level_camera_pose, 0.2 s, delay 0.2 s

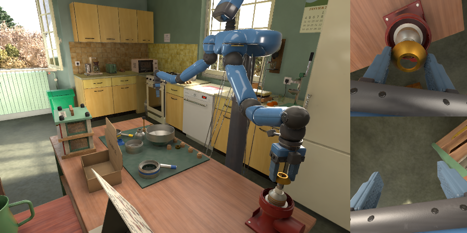R -175 500 2075, 0 100 0, 14 0 -99, 94. L 387 435 605, 0 100 0, 100 0 7, 58. Base. Camera 1453, 1 34 94, 100 -2 0
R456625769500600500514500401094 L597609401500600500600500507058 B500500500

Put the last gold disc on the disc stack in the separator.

L597611401500600500600500507050
